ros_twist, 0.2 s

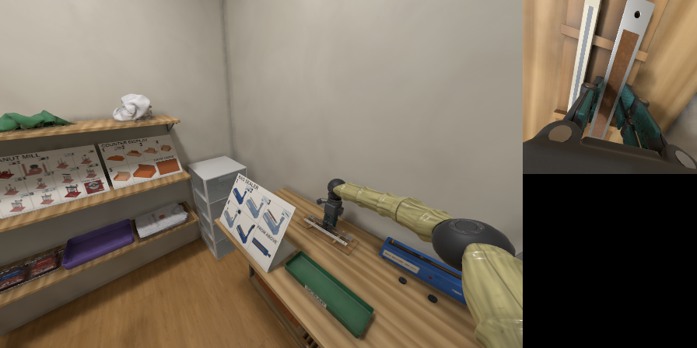R 946 90 34, -1 -1 -100, 95 -32 -1, 31. Camera 130 46 688, 78 45 -43, 50 -87 0

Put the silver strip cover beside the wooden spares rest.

twist: {linear: {x: -0.001, y: 0.000, z: -0.008}, angular: {x: 0.01, y: -0.03, z: 0.00}}
gripper: {position: 0.042}
